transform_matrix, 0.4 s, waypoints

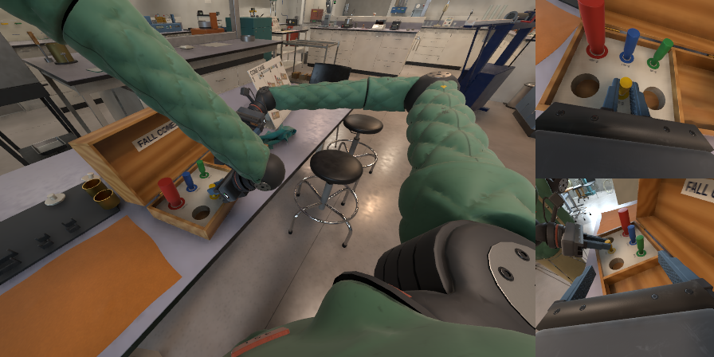R 673 -209 142, -41 84 -36, 90 43 0, 110. L 538 -85 72, 63 52 -58, 63 -78 0, 19. Base. Head -29 43. Camera 132 -46 463, 64 -35 -68, -48 -88 0
right matrix: -0.155 0.901 -0.406 0.673 0.324 0.435 0.840 -0.209 0.933 -0.001 -0.359 0.142; gripper: 0.110
left matrix: 0.450 0.631 0.631 0.538 0.363 -0.775 0.517 -0.085 0.816 -0.003 -0.578 0.072; gripper: 0.019
base: 0.000 0.000 0.000
head: -0.501 0.744

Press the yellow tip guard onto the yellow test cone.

right matrix: -0.156 0.901 -0.406 0.673 0.323 0.435 0.841 -0.209 0.934 0.000 -0.358 0.142
left matrix: 0.455 0.631 0.628 0.538 0.366 -0.776 0.514 -0.085 0.811 -0.004 -0.584 0.075; gripper: 0.000
